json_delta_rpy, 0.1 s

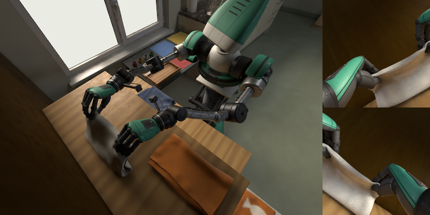R 817 -137 497, 83 19 -52, 51 10 85, 0, tips 16 36 125, 22 52 126, 3 50 127, -13 47 122, -28 49 110. L 817 41 503, 84 -17 -52, -51 9 -86, 2, tips 15 -36 125, 21 -54 127, 4 -52 127, -12 -45 121, -27 -49 110. Base. Camera 830 275 949, -39 -44 -81, -69 72 -6

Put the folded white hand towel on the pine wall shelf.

{"right": {"position": {"x": -5.2, "y": -0.4, "z": -2.4}, "rotation": {"roll": 0.1, "pitch": 0.2, "yaw": -0.1}}, "left": {"position": {"x": -5.3, "y": 0.3, "z": -2.5}, "grip": 0.00}}
